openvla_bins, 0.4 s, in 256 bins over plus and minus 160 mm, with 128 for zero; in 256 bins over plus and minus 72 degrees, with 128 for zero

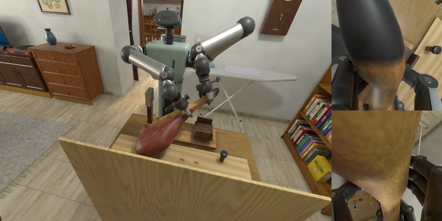R 133 1 924, 47 41 78, -39 -70 60, 59, tips 0 -42 145, 23 32 146, 0 34 146, -23 34 146. L 258 -51 925, 28 81 51, 23 46 -86, 4, tips 0 12 142, 23 -16 146, 0 -9 143, -23 -14 144. Base. Camera 746, 4 -81 -59

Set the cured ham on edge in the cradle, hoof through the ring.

128 128 128 128 128 128 89 128 128 128 128 128 128 128 128 128 128 128 128 128 130 131 128 128 128 0 128 141 134 128 118 131 128 125 129 128 123 130 128 128 128
